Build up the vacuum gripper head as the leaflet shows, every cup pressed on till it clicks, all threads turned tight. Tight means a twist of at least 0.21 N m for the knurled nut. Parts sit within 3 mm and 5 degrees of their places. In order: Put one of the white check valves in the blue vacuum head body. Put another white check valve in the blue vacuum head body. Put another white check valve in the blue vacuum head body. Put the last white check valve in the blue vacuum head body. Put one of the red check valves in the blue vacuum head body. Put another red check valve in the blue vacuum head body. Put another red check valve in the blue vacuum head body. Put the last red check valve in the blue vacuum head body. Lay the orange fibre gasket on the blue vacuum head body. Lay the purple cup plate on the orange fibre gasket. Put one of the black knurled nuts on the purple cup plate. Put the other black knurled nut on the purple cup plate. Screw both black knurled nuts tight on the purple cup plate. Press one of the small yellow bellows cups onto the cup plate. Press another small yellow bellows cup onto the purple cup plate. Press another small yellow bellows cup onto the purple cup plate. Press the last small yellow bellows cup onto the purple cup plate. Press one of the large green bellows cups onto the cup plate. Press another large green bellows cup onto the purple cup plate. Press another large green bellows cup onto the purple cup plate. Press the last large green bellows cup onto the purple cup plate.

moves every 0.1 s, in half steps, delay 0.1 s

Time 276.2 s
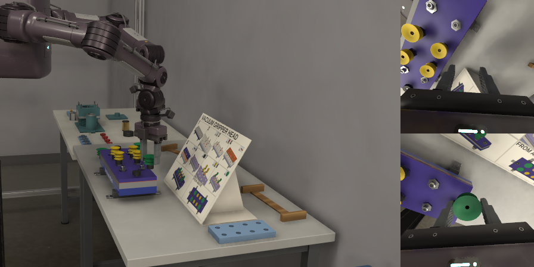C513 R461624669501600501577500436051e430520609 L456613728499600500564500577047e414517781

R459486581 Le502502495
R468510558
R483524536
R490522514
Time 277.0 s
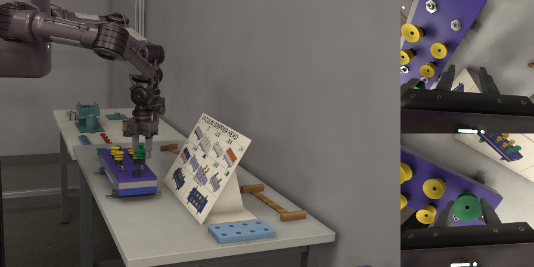C513 R453625685501600501577500436051e434521622 L456613728499600500564500577047e414516781

hold
R498500501
R498502501498500501500
R496504499
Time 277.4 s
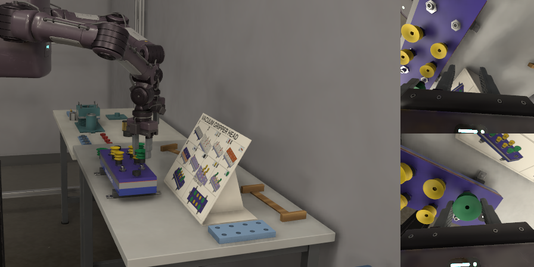C513 R453625686500600500577500436051e434521622 L456613728499600500564500577047e414516781

R497506499
R497508499
R497510499
R497510499
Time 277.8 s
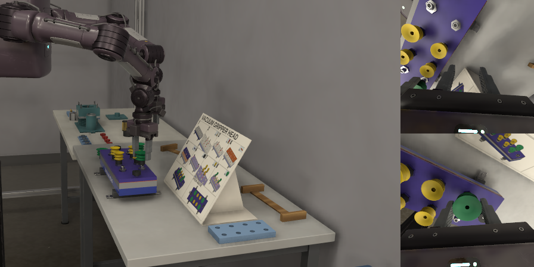C513 R453627686500600500577500436051e434522623 L456613728499600500564500577047e414516781

R498510501
R498510501
R498508501
R498508501
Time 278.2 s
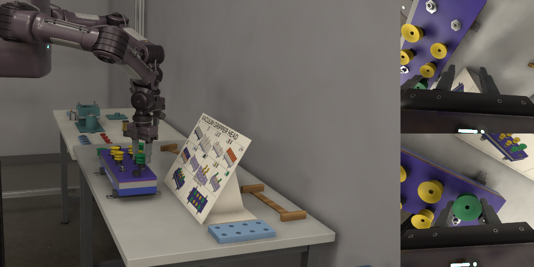C513 R453630686500600500577500436051e434524624 L456613728499600500564500577047e414516781

R497510499
R497514499
R497518499
R497520499
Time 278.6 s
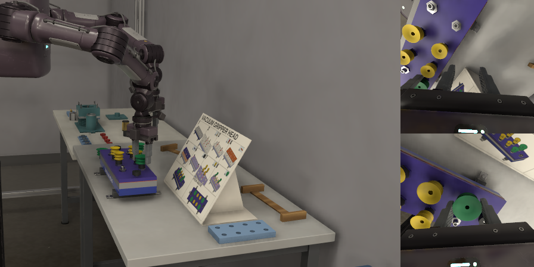C513 R453630686501600500577499436051e434525624 L456613728500600500564500577047e414516781

hold
hold
hold
R497508499
R497498499501500502511
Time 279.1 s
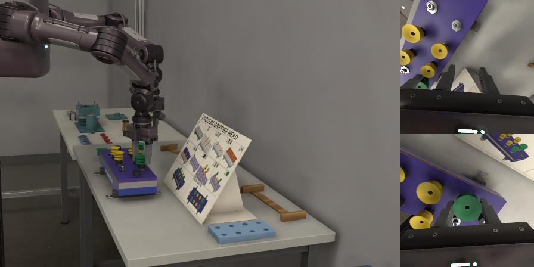C513 R453630686501600500577499436051e434525624 L456613728500600500564500577047e414517781

R497496499
R498494501500500500500
hold
R496496499
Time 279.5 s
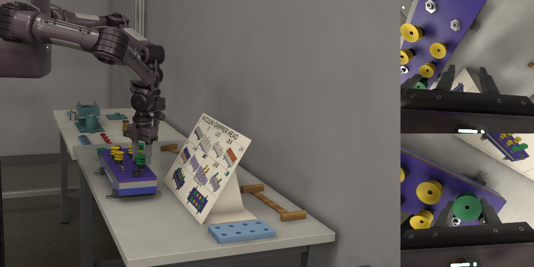C513 R453630686500600500577499436058e434525624 L457613728499600500564500577047e414516781

hold
R496494499 L496500506499500498523
R498468501 L487512530
R496442501 L479524559500500500500
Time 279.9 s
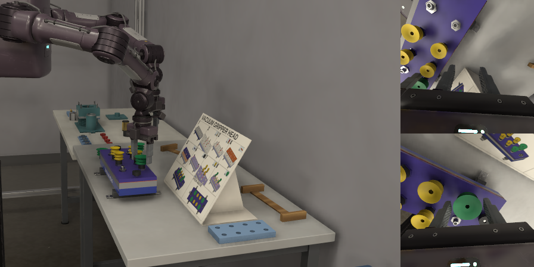C513 R453629685500600500577500436062e434524623 L456613728500600500564500577047e413516782

R485434501 L471530580
R472442499 L465534593
R457456498 L464536596
R453470498 L465538593
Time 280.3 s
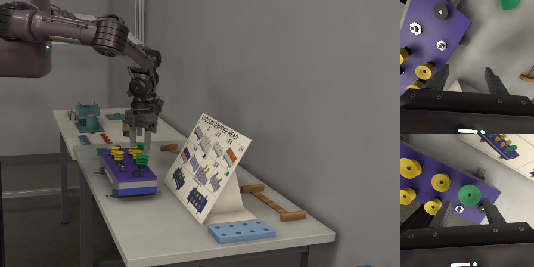C513 R450617686500600500577500436062e434518620 L451620745500600500564500577070e406518794

R470486498 L467536592
L467538592
L467540592
L468540590
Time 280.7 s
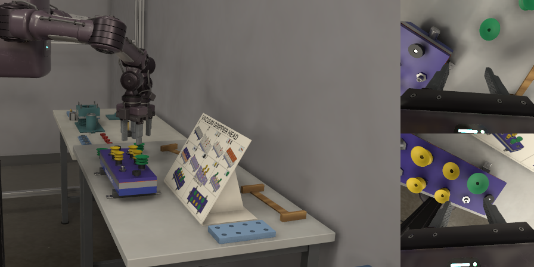C513 R444613685500600500577500436062e434517618 L443628766500600500564500577070e394520806

L472538576e471504521
L478534557
L487518530
hold
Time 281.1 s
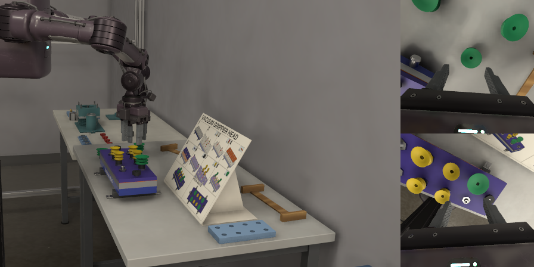C513 R444613686500600500577500436062e434518618 L438637783500600499564500577070e386522812

hold
hold
hold
hold
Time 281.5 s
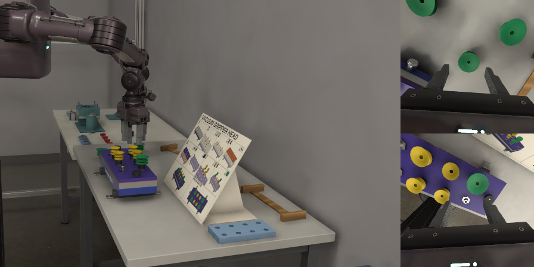C513 R444613685500600500577500436062e434518618 L437638784500600500564500577070e385522812

R497498497 L499496496
R496498495
hold
L499498496
